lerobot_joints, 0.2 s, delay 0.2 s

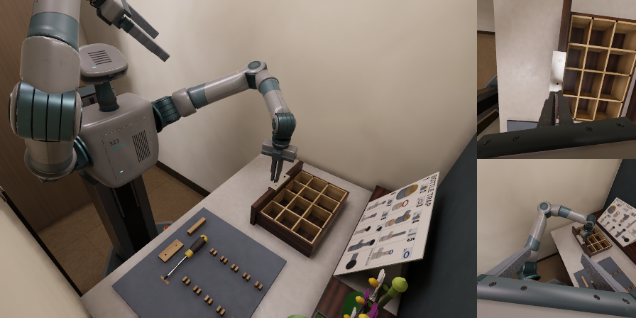R joints 129 7 -34 97 114 -99 -116, 276 91 677, 18 67 -72, 84 -48 -24, 128. L joints 121 47 -123 101 -71 77 146, 602 323 165, 0 -1 -100, 98 19 -1, 8. Torso joints 672. Base. Camera 914 -410 849, -45 66 -60, 81 58 3
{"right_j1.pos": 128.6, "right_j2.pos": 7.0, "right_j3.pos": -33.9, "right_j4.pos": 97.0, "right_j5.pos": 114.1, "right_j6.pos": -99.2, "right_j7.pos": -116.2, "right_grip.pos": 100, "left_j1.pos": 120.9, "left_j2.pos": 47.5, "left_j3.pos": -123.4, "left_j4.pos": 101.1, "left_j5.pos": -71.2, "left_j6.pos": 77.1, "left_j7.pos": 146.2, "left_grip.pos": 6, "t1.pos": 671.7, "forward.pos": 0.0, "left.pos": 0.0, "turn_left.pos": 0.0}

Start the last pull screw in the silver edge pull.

{"right_j1.pos": 128.7, "right_j2.pos": 7.0, "right_j3.pos": -33.9, "right_j4.pos": 97.0, "right_j5.pos": 114.1, "right_j6.pos": -99.2, "right_j7.pos": -116.2, "right_grip.pos": 100, "left_j1.pos": 119.6, "left_j2.pos": 48.1, "left_j3.pos": -124.5, "left_j4.pos": 100.5, "left_j5.pos": -72.7, "left_j6.pos": 75.7, "left_j7.pos": 149.0, "left_grip.pos": 0, "t1.pos": 671.6, "forward.pos": 0.0, "left.pos": 0.0, "turn_left.pos": 0.0}
